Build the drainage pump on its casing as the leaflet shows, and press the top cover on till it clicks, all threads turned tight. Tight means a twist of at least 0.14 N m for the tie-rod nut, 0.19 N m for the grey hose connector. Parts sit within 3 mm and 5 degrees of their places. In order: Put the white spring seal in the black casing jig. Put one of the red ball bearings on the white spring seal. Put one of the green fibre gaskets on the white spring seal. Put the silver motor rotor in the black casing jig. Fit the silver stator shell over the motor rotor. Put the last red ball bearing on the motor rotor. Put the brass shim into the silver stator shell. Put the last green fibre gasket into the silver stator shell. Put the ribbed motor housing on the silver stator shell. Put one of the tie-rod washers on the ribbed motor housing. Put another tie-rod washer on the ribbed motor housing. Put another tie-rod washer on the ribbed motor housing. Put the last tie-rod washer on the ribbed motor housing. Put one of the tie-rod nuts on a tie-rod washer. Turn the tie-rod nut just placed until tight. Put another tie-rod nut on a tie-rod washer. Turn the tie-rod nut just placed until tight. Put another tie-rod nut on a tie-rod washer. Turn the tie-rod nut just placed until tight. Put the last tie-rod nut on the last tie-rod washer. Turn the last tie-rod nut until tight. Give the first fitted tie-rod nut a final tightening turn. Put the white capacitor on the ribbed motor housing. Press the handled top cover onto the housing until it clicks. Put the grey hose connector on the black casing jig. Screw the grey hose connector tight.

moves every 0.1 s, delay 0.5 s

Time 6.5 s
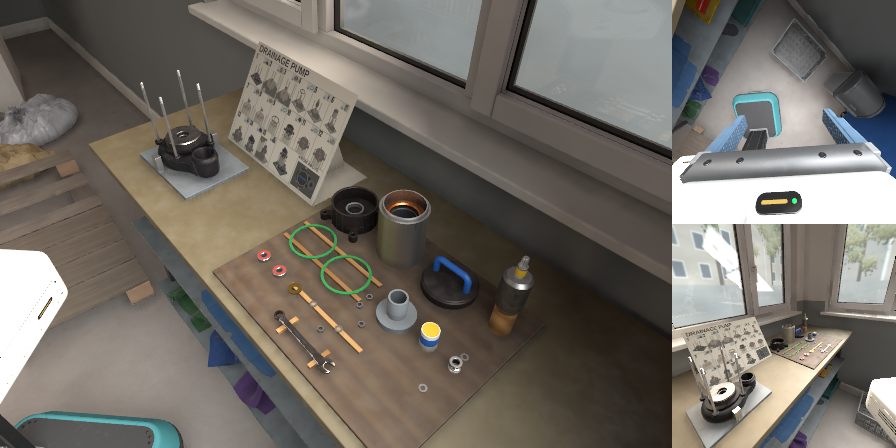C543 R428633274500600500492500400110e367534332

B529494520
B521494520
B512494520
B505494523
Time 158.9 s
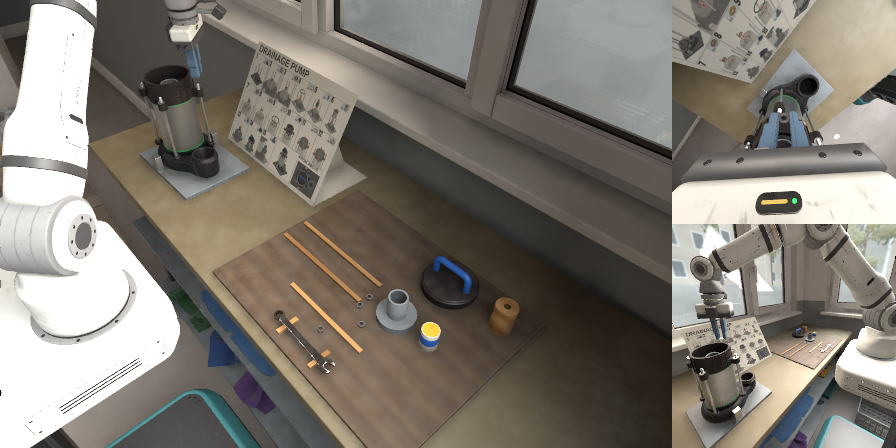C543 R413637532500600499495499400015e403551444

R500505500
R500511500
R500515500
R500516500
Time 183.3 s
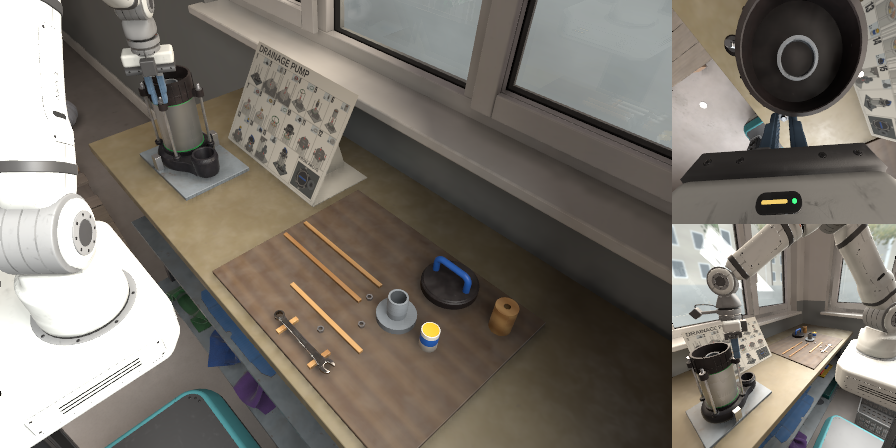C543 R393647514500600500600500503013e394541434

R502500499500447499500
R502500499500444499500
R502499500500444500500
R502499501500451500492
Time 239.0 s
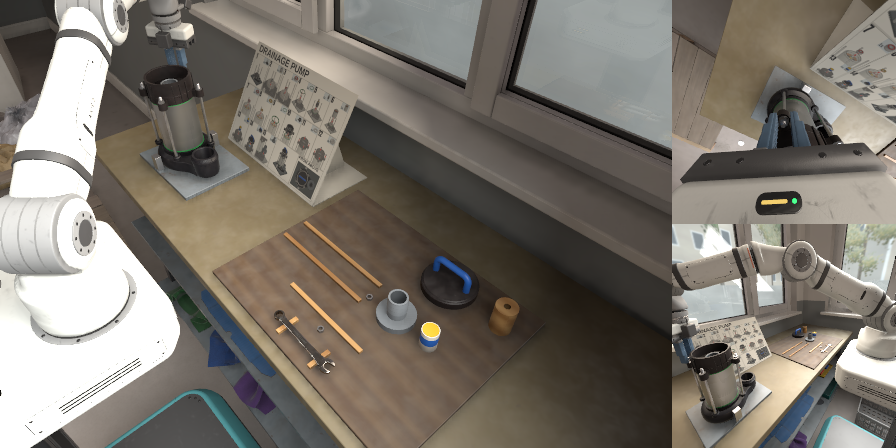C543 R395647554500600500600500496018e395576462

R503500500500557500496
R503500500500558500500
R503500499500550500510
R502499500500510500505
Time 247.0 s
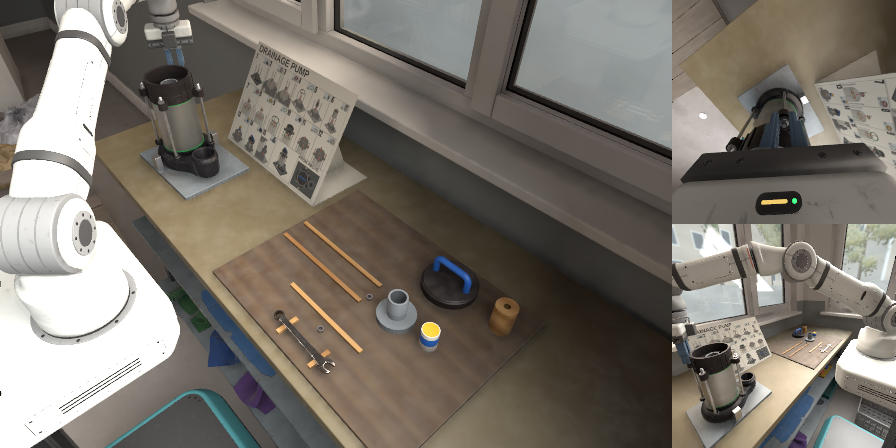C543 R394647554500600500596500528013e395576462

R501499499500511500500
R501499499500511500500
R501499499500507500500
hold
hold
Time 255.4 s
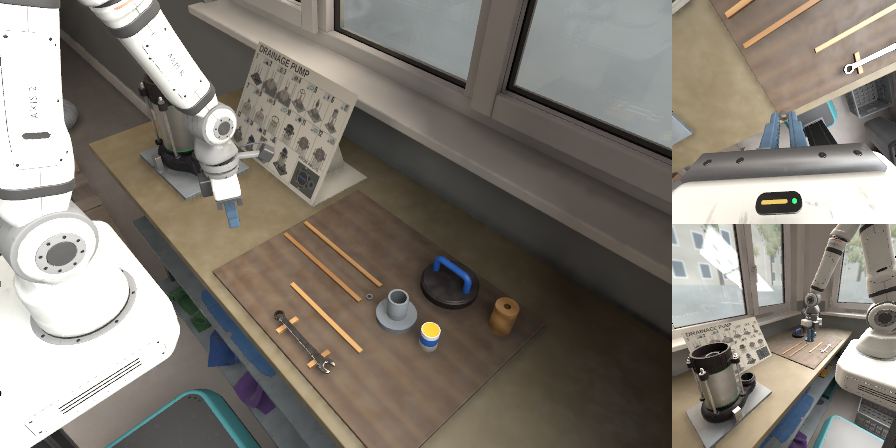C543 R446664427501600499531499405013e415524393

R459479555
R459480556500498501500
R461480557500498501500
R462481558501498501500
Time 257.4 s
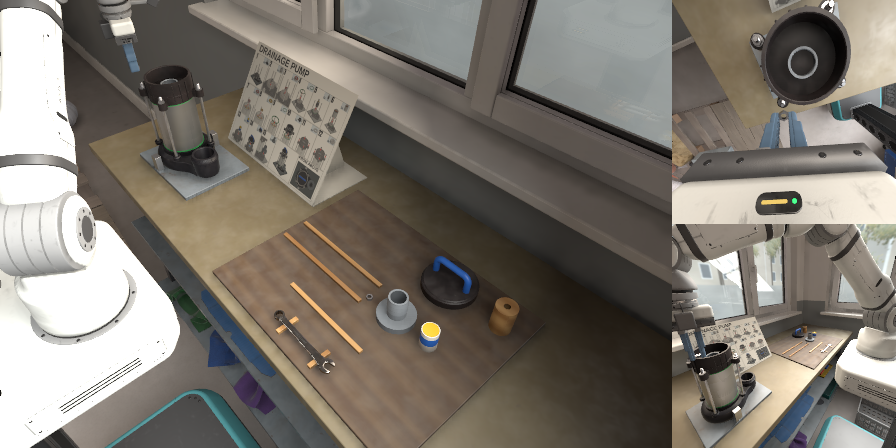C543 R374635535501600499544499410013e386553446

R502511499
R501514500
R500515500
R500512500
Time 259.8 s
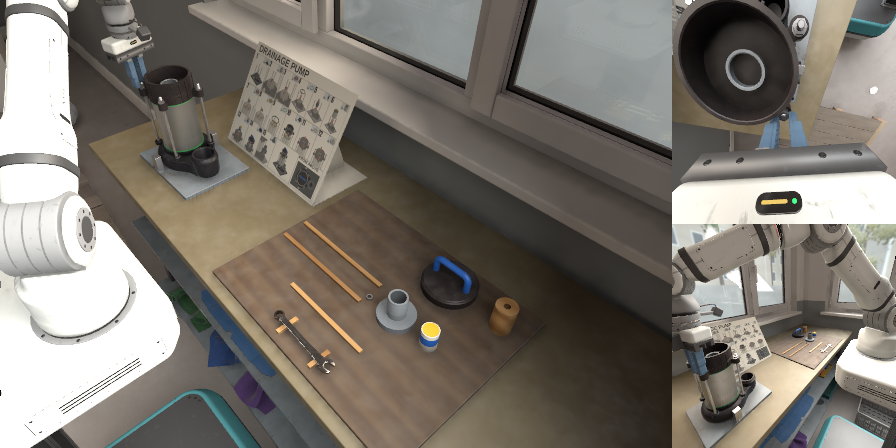C543 R374647536500600500456500410018e386557449

R500499501500532500500
R500499502500553500500
R500499502500557501496
R501499502500556501500
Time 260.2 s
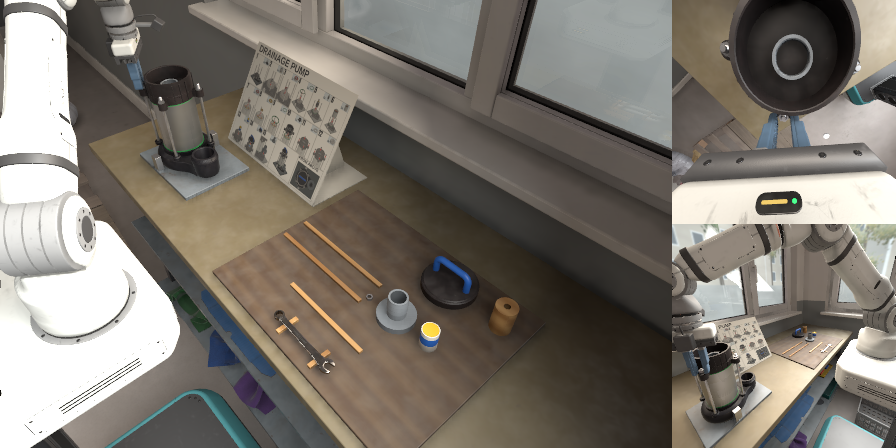C543 R374647535500600500535500406014e386556448

R501499502500548501510
R500499501500510500505
R500499499500468499500
R499501497500448499500
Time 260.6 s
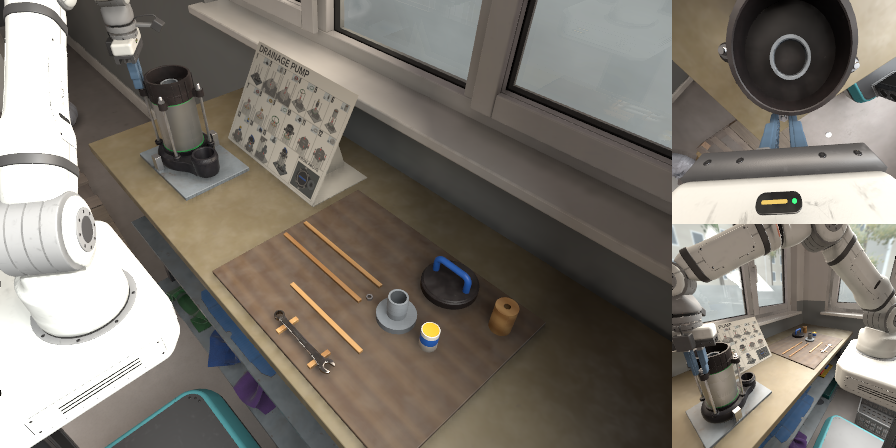C543 R374647535500600500502500400013e385556448

R499501497500444500500
R500500498500444500500
R501499498501451500492
R500499499500490500500
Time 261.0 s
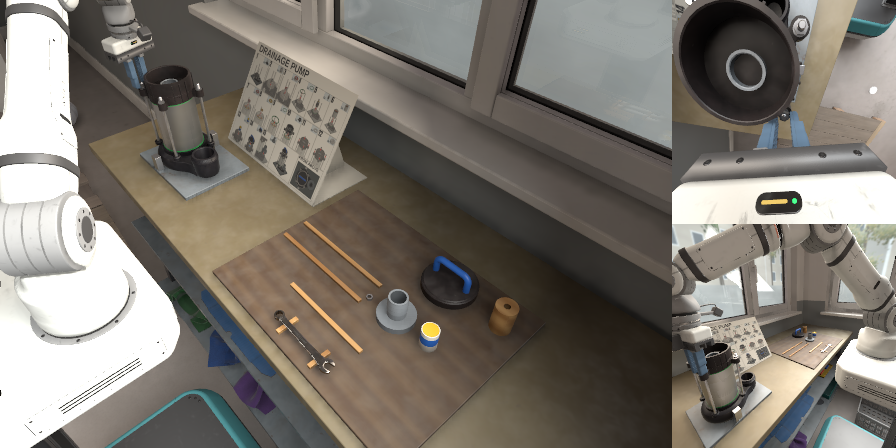C543 R374646536500600500449500414020e386557449

R500499501500532500500
R500499502500552500500
R500499502500556500496
R500499502500556501500
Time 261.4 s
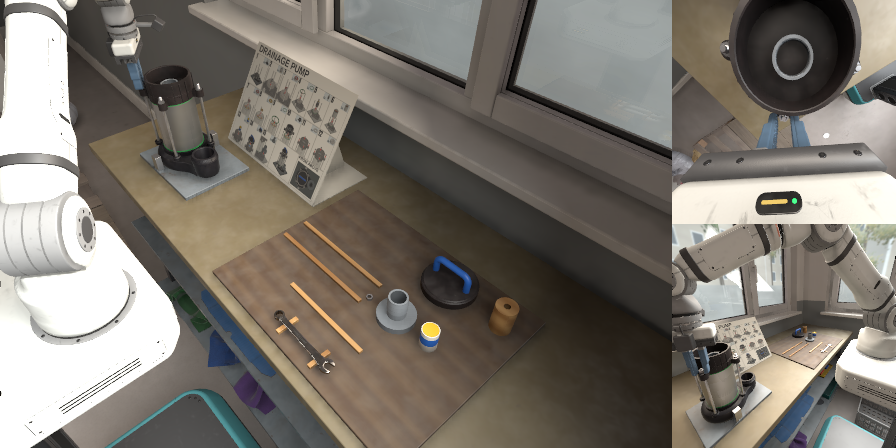C543 R374647535500600500535500406014e386556448

R501499502500549501510
R500499501500510500505
R499499499500468500500
R499501497500448500500
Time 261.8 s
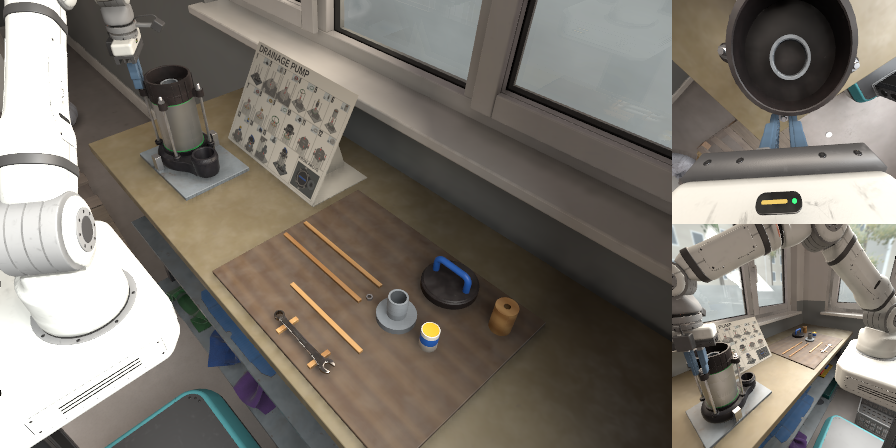C543 R374647535500600500502500400013e386556448

R500501497501444499500
R501500498501443499500
R500499498500451500492
R500500500500490500500
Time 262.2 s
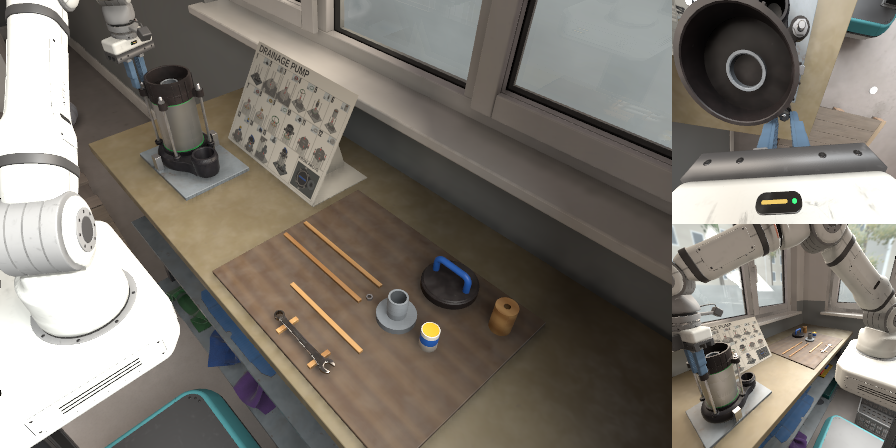C543 R374646536500600500456500410018e386557449

R500500501500532500500
R500500502500553500500
R500500502500556501496
R500500502500556501500
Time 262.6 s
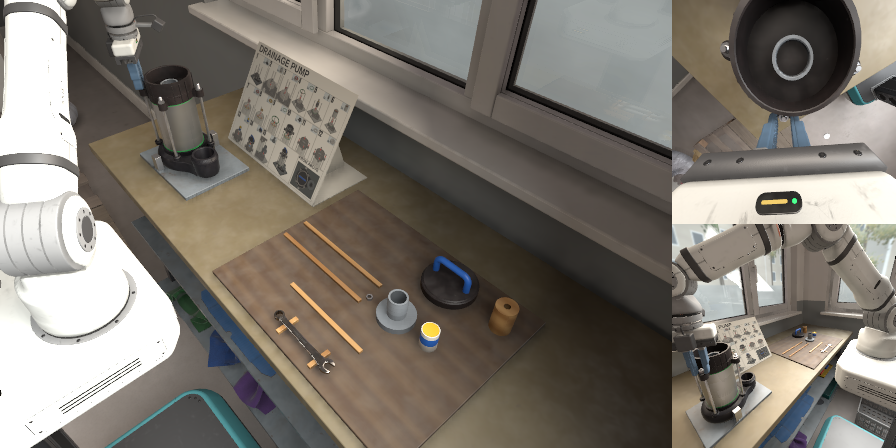C543 R374647535500600500535500407014e386556448

R501500502500549501510
R500500501500510500505
R499500499500468500500
R499500498500448500500
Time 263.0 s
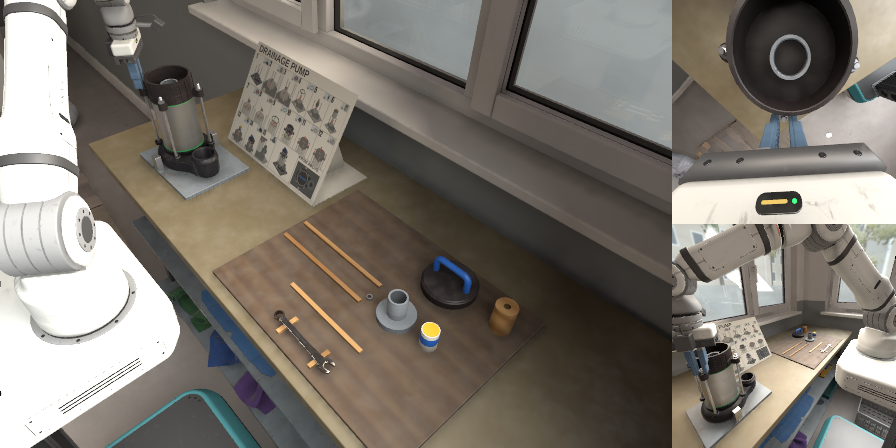C543 R374647535500600500492500400013e385556448

R500499497500444500500
R500499497500443499500
R501500498501451499488
R500500500500490500500
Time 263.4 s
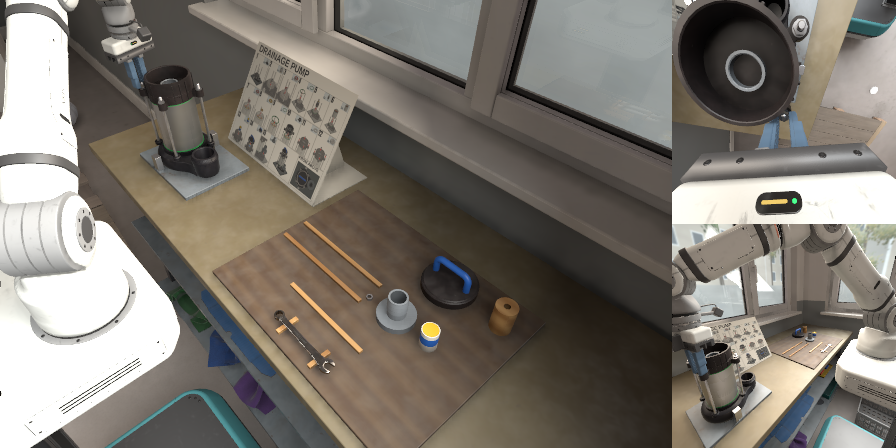C543 R374647536500600500449500414019e386557449

R500500501500532501500
R500500502500553501500
R500500502500557500500
R501500502499556500500
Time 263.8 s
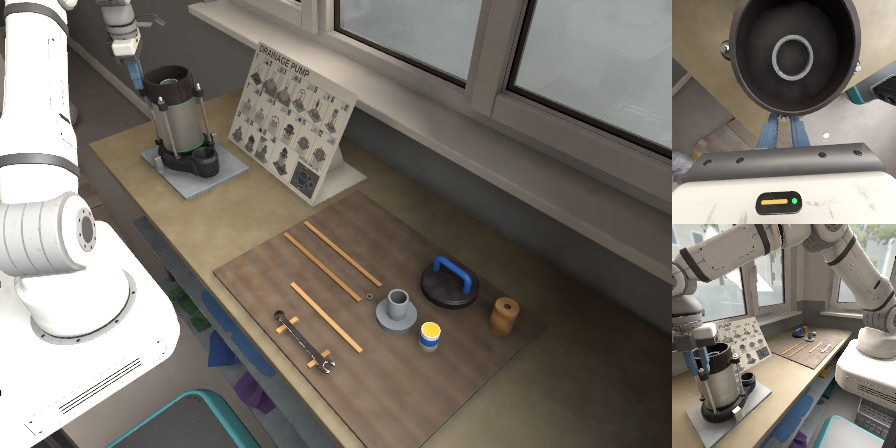C543 R374647535500600500535500406014e386556448

R501500502500548501510
R500500501500510500505
R500500499500468500500
R499500498500448500500
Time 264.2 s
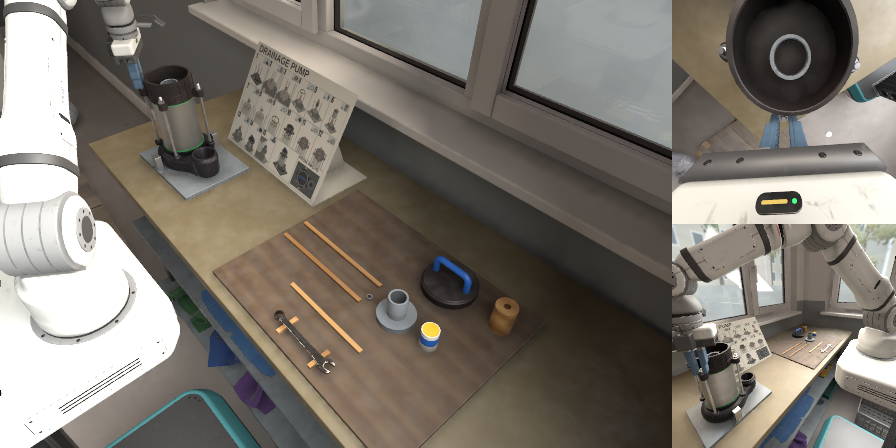C543 R374647535500600500502500400013e386556448

R500499497501444499500
R500499497501444499500
R500500498500451500492
R500500500500490500500
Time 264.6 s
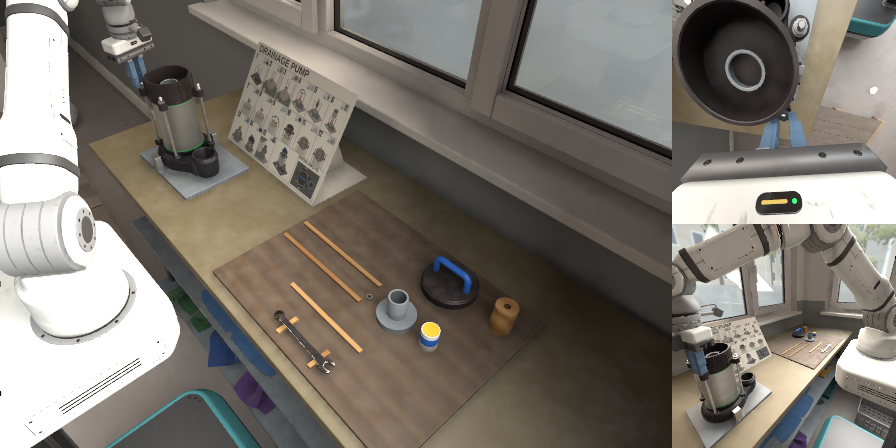C543 R374647536500600500449500414015e386557449

R500500501500532500500
R500500502500552500500
R500500503500556501496
R501500502500557501500
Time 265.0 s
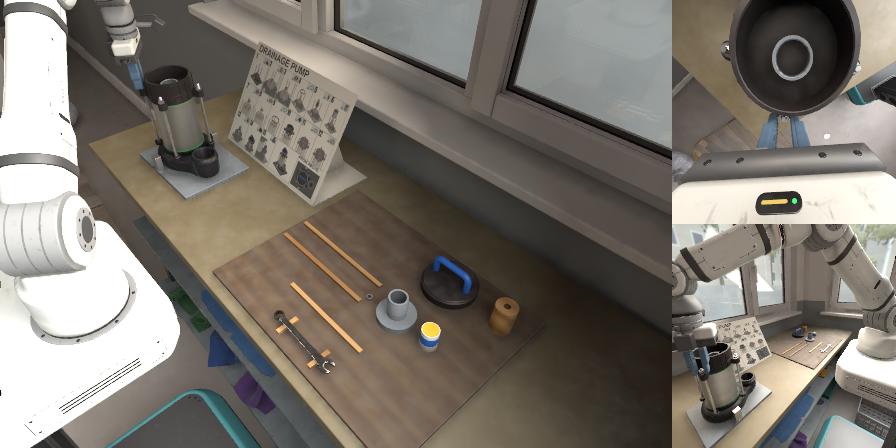C543 R374647535500600500535500406014e386556448

R501500502500549501510
R501500501500510500505
R500500499500468500500
R499500497500447499500
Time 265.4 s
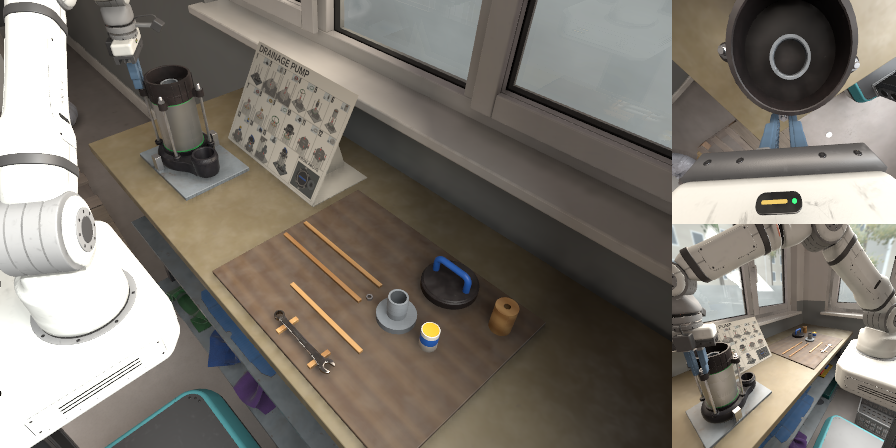C543 R374647535500600500502500400013e385556448

R499500497500443499500
R500499498500444500500
R501500498500448500500
R501500498500467500500
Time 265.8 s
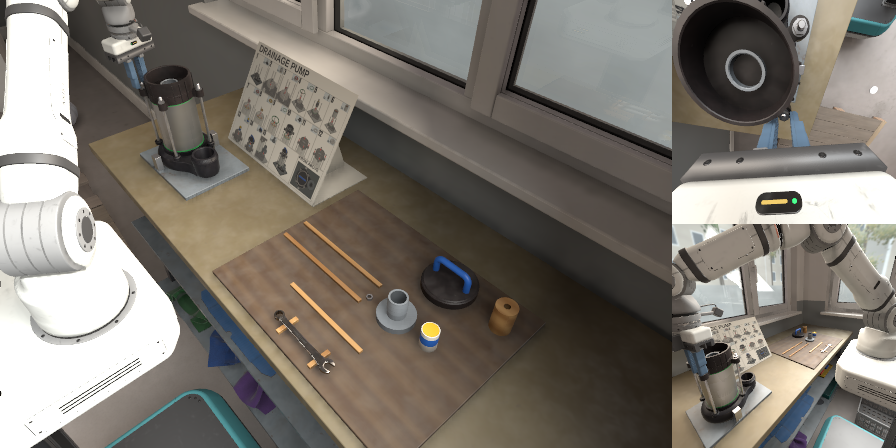C543 R374647536500600500455500410022e386557449

R500500499500488500500
hold
hold
R500499501500523500492
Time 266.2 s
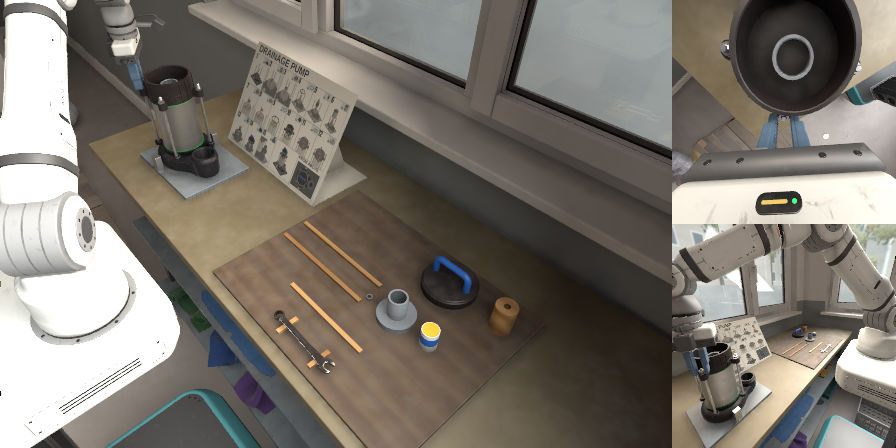C543 R374647535500600500536500407018e386556448

R499499502500546500500
R499500502500555500500
R500500502500556501500
R500500502500557501500
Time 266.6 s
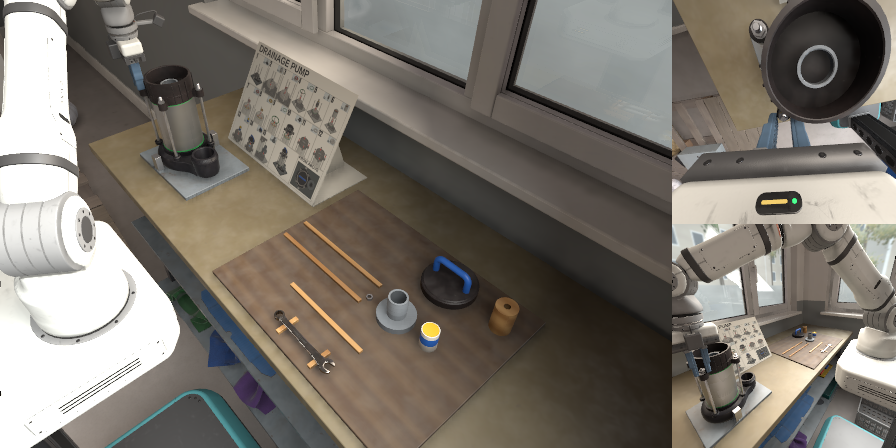C543 R374647535500600500553500415018e386556448

R501500502500549500505
R500500501500510500500
R499500499500468500500
R499500498500448500500
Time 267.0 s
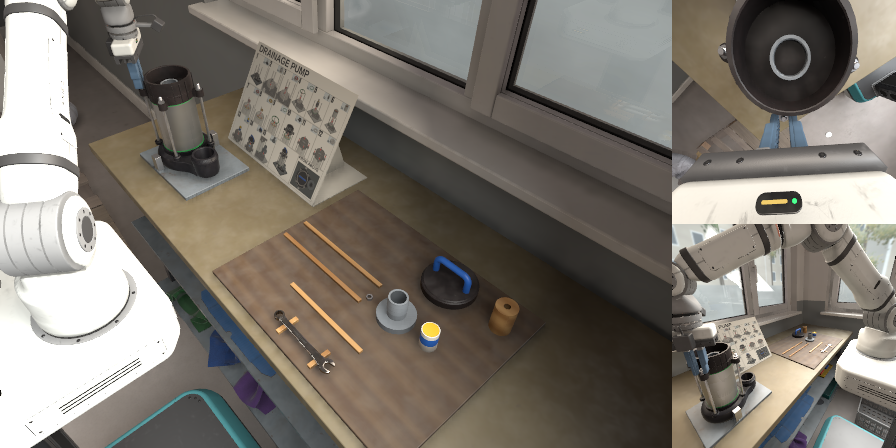C543 R374647535500600500492500400013e386556448

R500500497501444499500
R500500497501443499500
R500500498500451500491
R500500500500490500500
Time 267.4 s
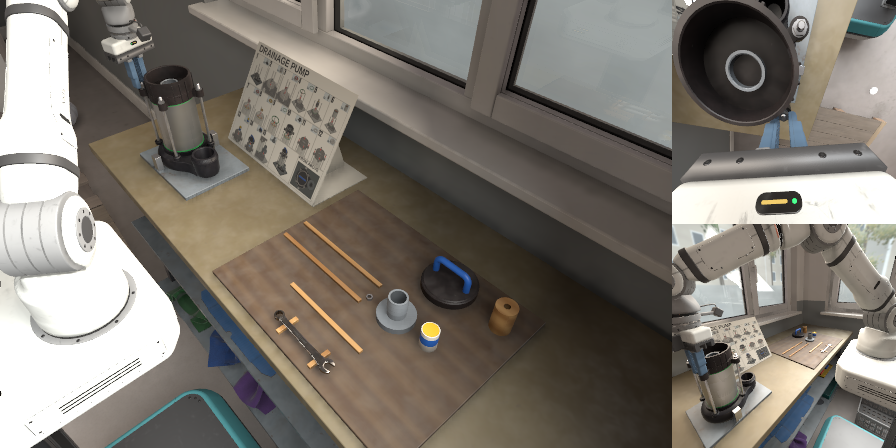C543 R374647536500600500449500414016e386557449

R500500502500532500500
R500499502500552500500
R500499503500556501500
R501499502500557501500
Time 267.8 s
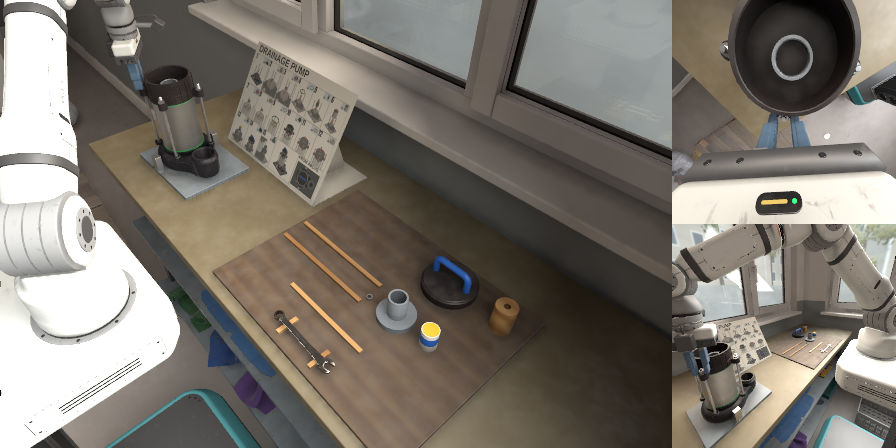C543 R374647535500600500526500404018e385556448

R501499502500549501510
R500499501500510500505
R500499499500468500500
R500499498500447499500
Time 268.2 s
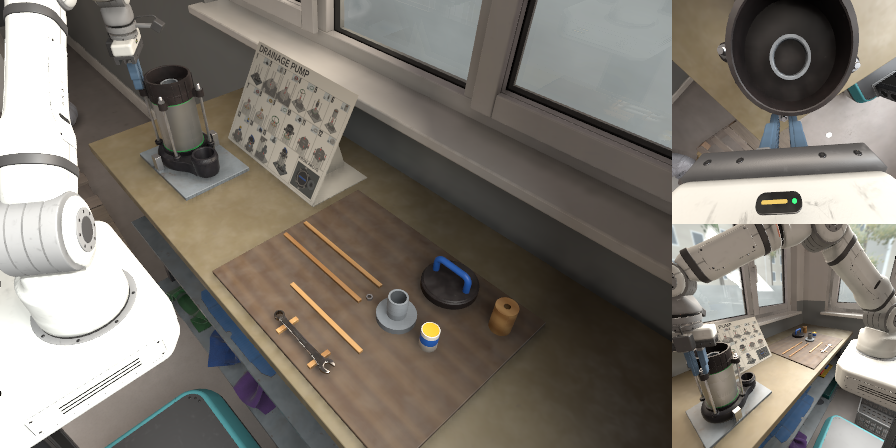C543 R374647535500600500492500400013e385556448

R500500497500444499500
R499500497500444500500
R500500498500451500492
R501500499500490500500
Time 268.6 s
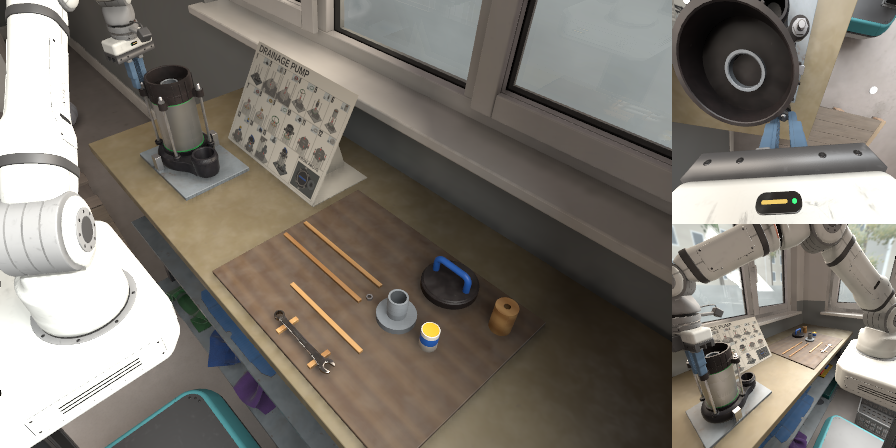C543 R374647536500600500449500414013e386557449

R500500501500532500500
R500500502500552500500
R500500503500556500496
R501500502500557501500
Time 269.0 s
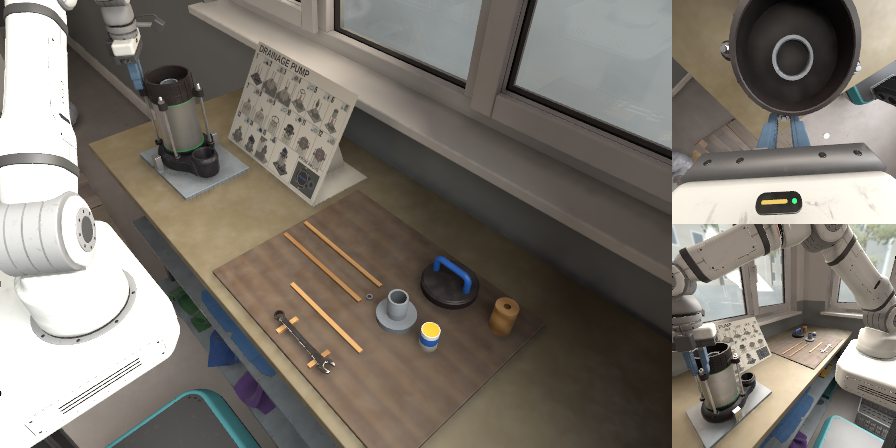C543 R374647535500600500526500403018e386556448

R501500502500549501510
R500500501500510500505
R500500499500468499500
R499500497501447499500
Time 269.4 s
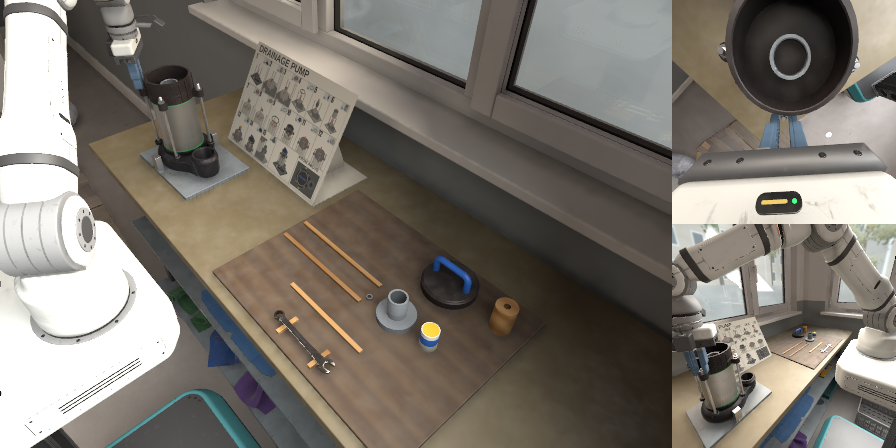C543 R374647535500600500492500400013e385557449

R499500497501443500500
R500500497500444500500
R501500498500452499492
R500499500500490500500
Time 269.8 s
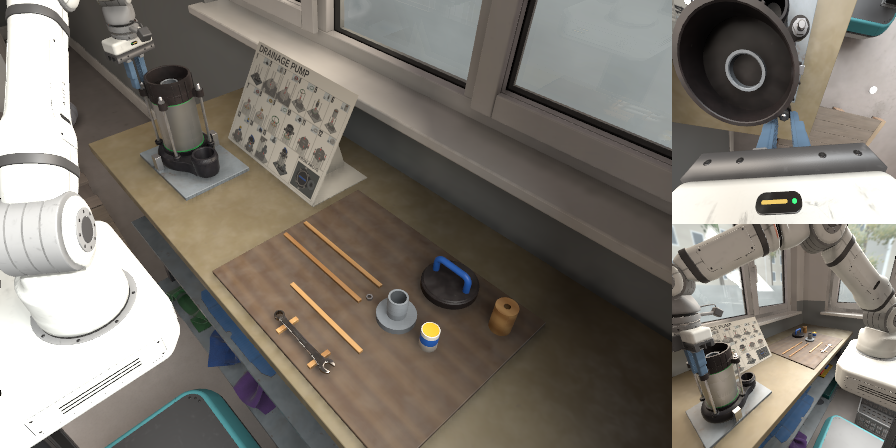C543 R374647536500600500449500414022e386557449

R500499501500532500500
R500499502500552500500
R500499502500556501496
R501499502500557501500
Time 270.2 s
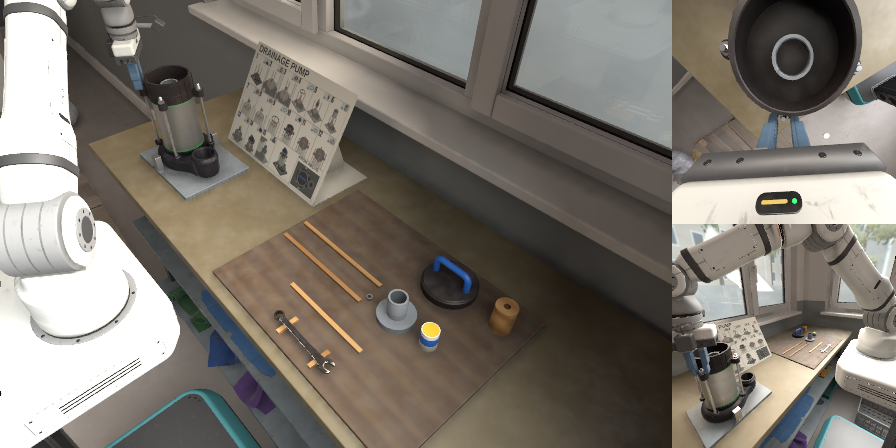C543 R374647535500600500535500406014e386556448

R501499502500549501510
R500499501500510500505
R500499499500468499500
R499500497500447499500
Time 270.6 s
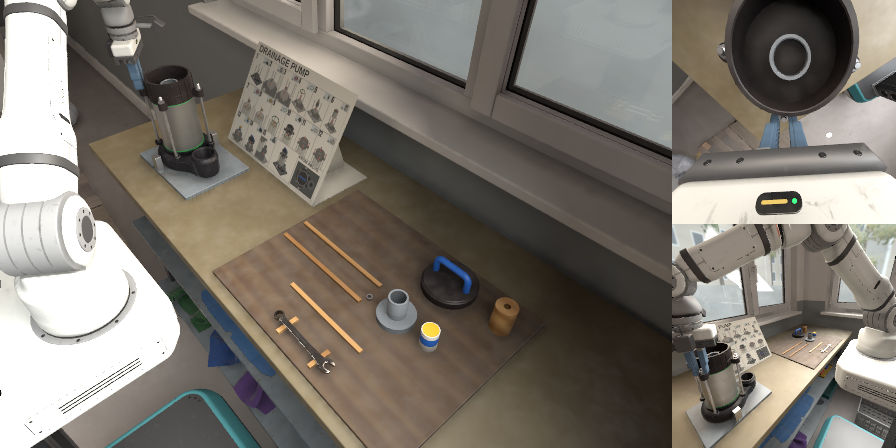C543 R374647535500600500502500400013e385556448

R499500497500443500500
R500500497500444500500
R501500498500452500492
R500500500500490500500
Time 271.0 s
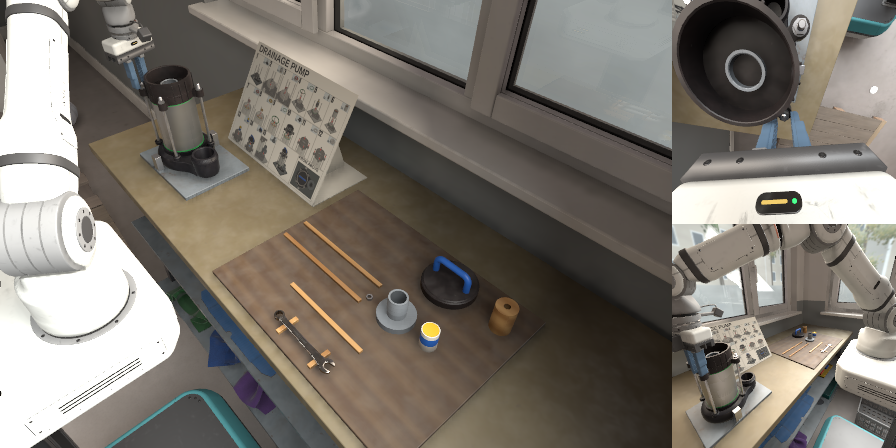C543 R374647536500600500455500410019e386557449

R499500501500532500500
R499500502500552500500
R500500502500556501496
R500500502500556501500
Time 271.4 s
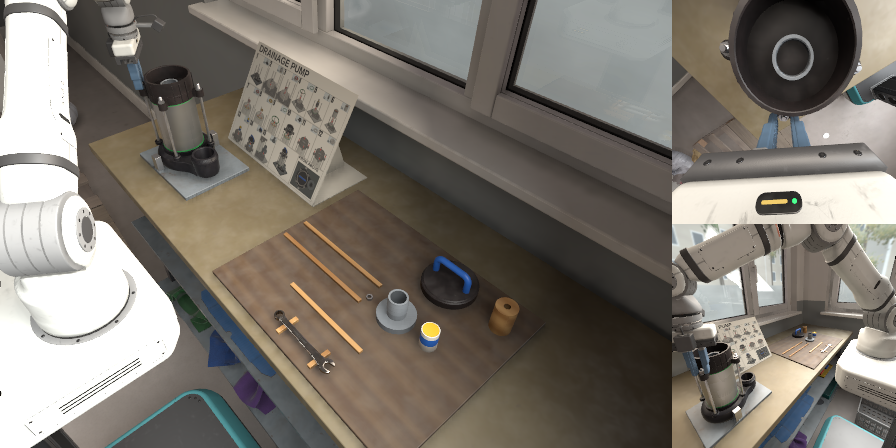C543 R374647535500600500526500404018e386556448

R500500502500549500510
R500500501500510500505
R499500499500468500500
R499500498500447500500
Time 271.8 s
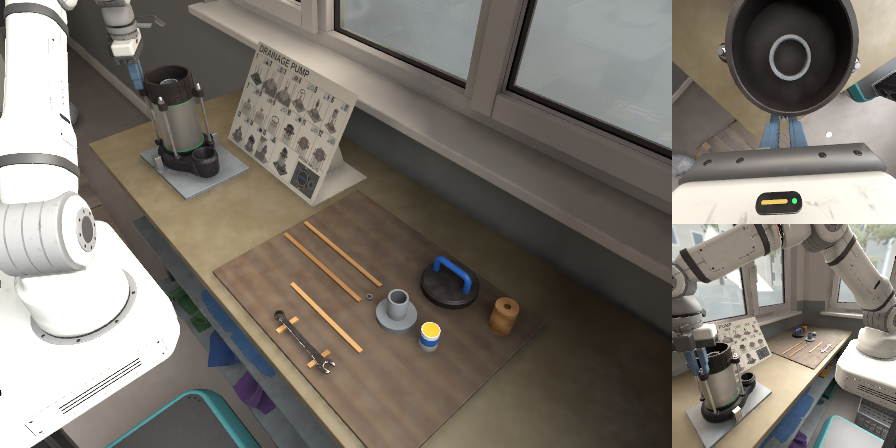C543 R374647535500600500492500400013e386556449

R500500498500444500500
R500499498501444500500
R501499498501451499492
R500500499500490500500
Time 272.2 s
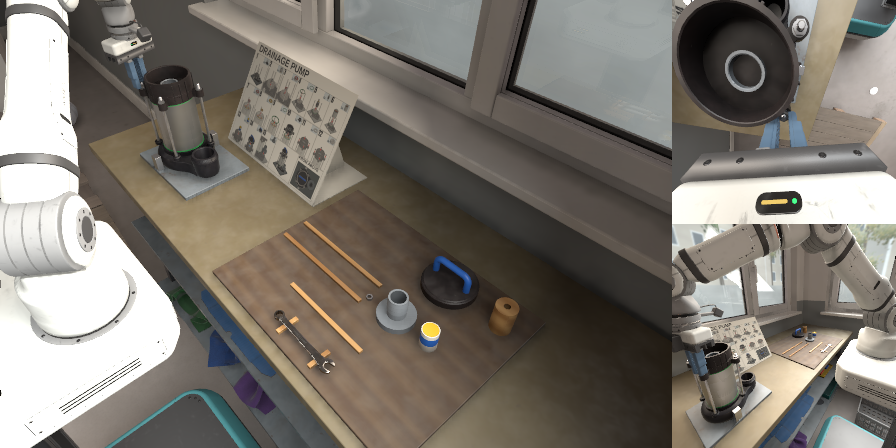C543 R374647536500600500449500414013e386557449

R499500501499532500500
R499500502500552500500
R500500502500556500496
R500500502500557501500
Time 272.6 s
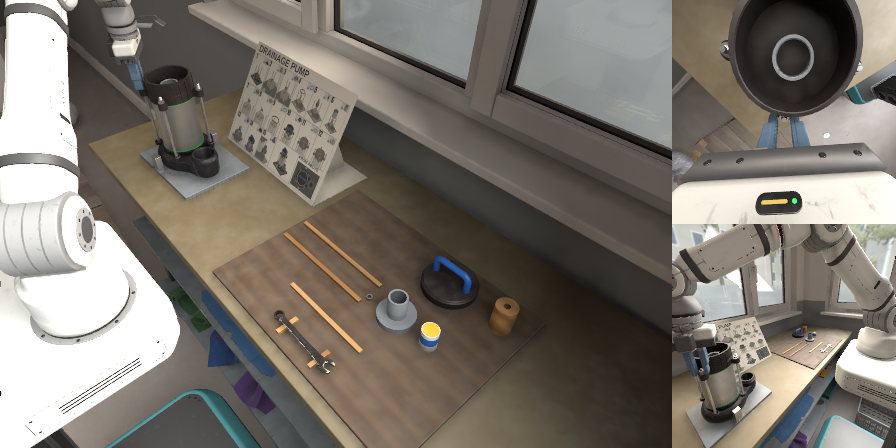C543 R374647535500600500526500403018e386556448

R501500502500549501510
R500500501500510500505
R499500499500468500500
R499500498500447500500
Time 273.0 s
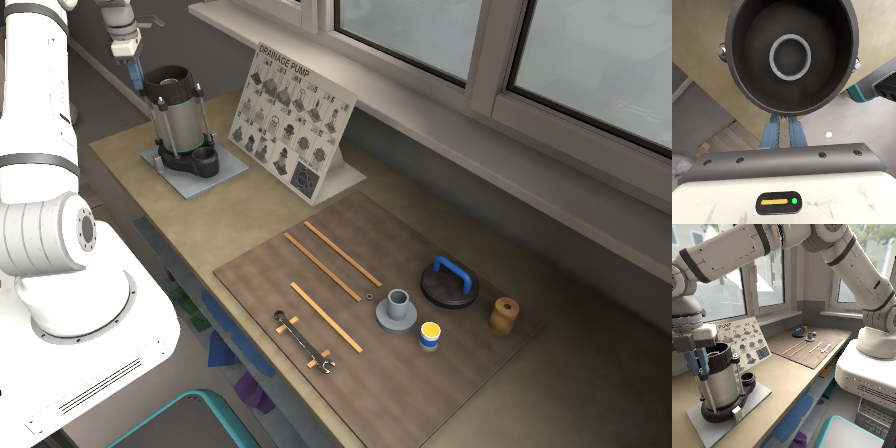C543 R374647535501600500502500400013e385556448

R500499497501444500500
R500499497501444500500
R501500498500447499500
R501500499500466499500
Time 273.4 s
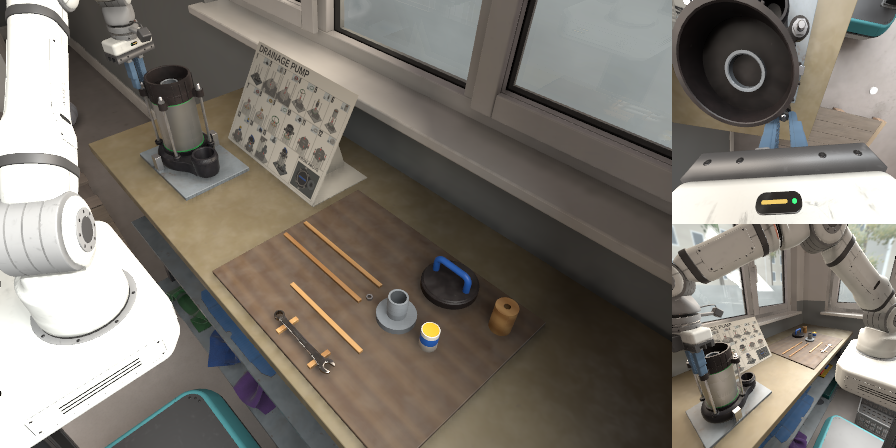C543 R374647536500600500455500410022e385557449

hold
hold
hold
hold
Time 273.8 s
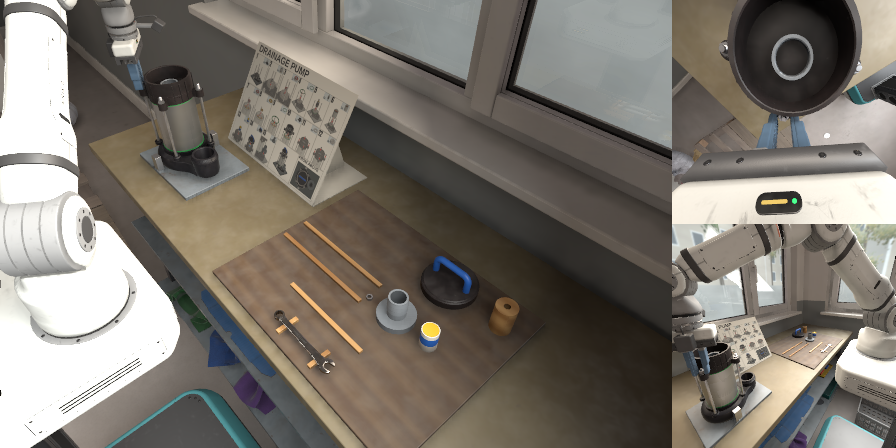C543 R374647535500600500526500403018e386556448

R500500501500523501492
R499500502500546501500
R499500502500556500500
R500500502499556500500
R500500502500556501500
